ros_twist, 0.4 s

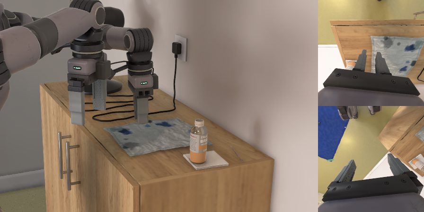R 399 57 217, 0 0 -100, 0 100 0, 94. L 414 338 115, 3 2 -100, -54 84 0, 29. Camera 888 -924 584, -30 90 -31, 95 32 2

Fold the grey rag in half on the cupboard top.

right_twist: {linear: {x: 0.000, y: 0.000, z: 0.000}, angular: {x: 0.00, y: 0.00, z: 0.00}}
right_gripper: {position: 0.094}
left_twist: {linear: {x: -0.086, y: 0.004, z: -0.005}, angular: {x: -0.02, y: 0.06, z: 0.37}}
left_gripper: {position: 0.029}
